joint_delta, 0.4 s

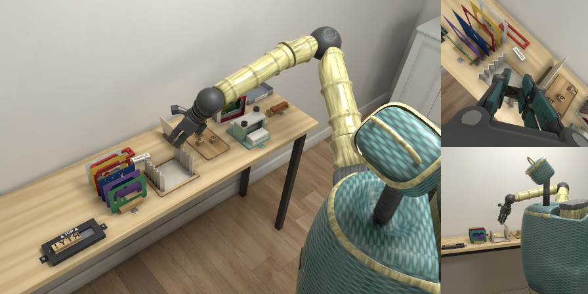R joints 147 61 41 126 82 67 69, 676 -335 192, 51 -9 -86, -15 -99 2, 25. Torso joints 505. Base. Camera 327 723 1179, 13 -72 -68, -97 -23 6

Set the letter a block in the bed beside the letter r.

R426410551440548395390495 B500500500
